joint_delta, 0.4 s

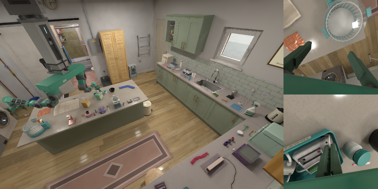R joints 67 -35 62 51 134 89 -44, 79 -628 902, -28 -20 -94, -65 -68 34, 3. L joints 14 42 34 33 127 138 113, 623 395 1216, 0 0 -100, 0 100 0, 104. Torso joints 521. Base. Camera -1308 943 2287, 22 -75 -63, -97 -25 -4

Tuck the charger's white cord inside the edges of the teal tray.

R512603518368481620211497 B500500500
